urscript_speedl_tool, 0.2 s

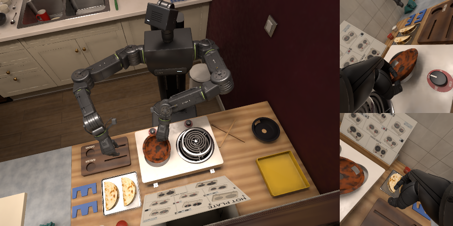R -315 968 353, 18 97 13, 24 9 -97, 14, tips 13 21 104, 13 58 105, 5 37 63, -8 34 56, -18 33 50. L -104 1046 449, 3 100 4, 29 -5 96, 0, tips 14 -31 90, 16 -42 92, 5 -37 57, -8 -34 51, -18 -34 46. Base. Camera 2030, -5 87 50, 100 6 0

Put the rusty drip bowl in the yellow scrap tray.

speedl(in_tool([0.000, 0.000, 0.000, 0.00, 0.00, 0.00]), a=5) # right
rq_move(213) # right
set_thumb([0.000, 0.000, 0.000]) # right
set_index([0.000, 0.000, 0.000]) # right
set_middle([0.000, 0.000, 0.000]) # right
set_ring([0.000, 0.000, 0.000]) # right
set_little([0.000, 0.000, 0.000]) # right
speedl(in_tool([-0.003, 0.005, -0.112, 0.66, 0.03, -0.04]), a=5) # left
rq_move(255) # left
set_thumb([0.000, 0.000, 0.000]) # left
set_index([0.000, 0.000, 0.000]) # left
set_middle([0.000, 0.000, 0.000]) # left
set_ring([0.000, 0.000, -0.010]) # left
set_little([0.000, -0.003, -0.005]) # left
set_base([0.000, 0.000, 0.00])
